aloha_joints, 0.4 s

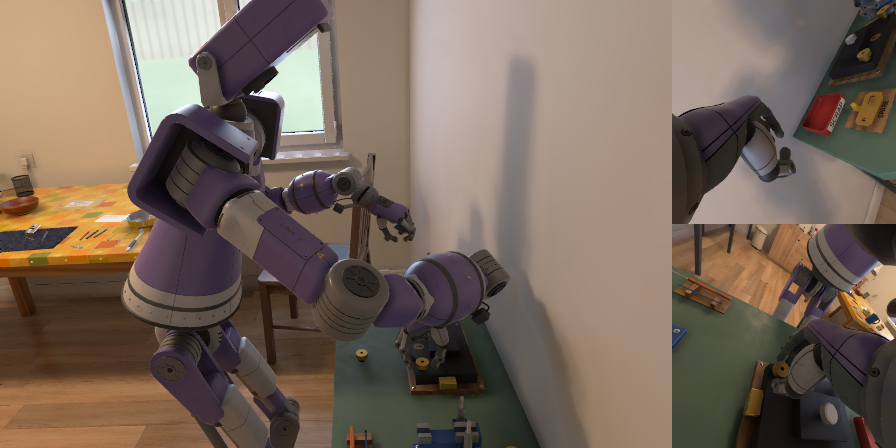R joints 70 33 -68 74 90 -104 -125, 404 -178 59, 0 0 -100, -96 28 0, 29, tips 16 25 124, 24 69 125, 6 69 125, -10 41 61. L joints 4 35 4 127 43 -56 -22, 418 239 125, 34 4 -94, -77 59 -25, 9, tips 17 -30 106, 18 -64 107, 6 -44 74, -10 -40 66. Torso joints 493. Base. Camera 266 -961 686, -2 92 -38, 100 -1 -6
[0.071, 0.619, 0.078, 2.219, 0.748, -0.984, -0.392, 0.10, 0.017, -0.030, 0.106, 0.018, -0.064, 0.107, 0.006, -0.044, 0.074, -0.010, -0.040, 0.066, 1.229, 0.584, -1.180, 1.297, 1.579, -1.821, -2.189, 0.31, 0.016, 0.025, 0.124, 0.024, 0.069, 0.125, 0.006, 0.069, 0.125, -0.010, 0.041, 0.061, 0.493, 0.000, 0.000, 0.000]

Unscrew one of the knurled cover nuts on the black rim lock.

[0.070, 0.620, 0.079, 2.219, 0.749, -0.983, -0.392, 0.10, 0.018, -0.029, 0.106, 0.018, -0.064, 0.108, 0.006, -0.044, 0.074, -0.010, -0.040, 0.066, 1.063, 0.780, -1.010, 1.485, 1.679, -1.459, -1.604, 0.32, 0.015, 0.024, 0.125, 0.024, 0.070, 0.125, 0.006, 0.069, 0.125, -0.010, 0.040, 0.066, 0.493, 0.000, 0.000, 0.000]
